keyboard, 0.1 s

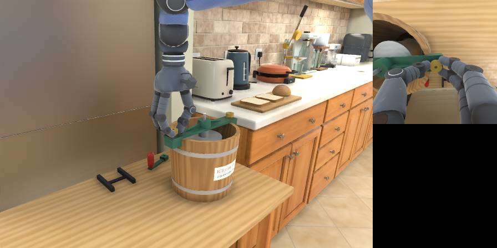R -31 272 724, 1 100 -1, -81 0 -59, 16, tips 0 -21 176, 15 17 177, -15 18 178. Base. Camera 513, 1 34 94, 100 -2 0

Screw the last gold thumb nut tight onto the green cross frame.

> d1 e10 x15
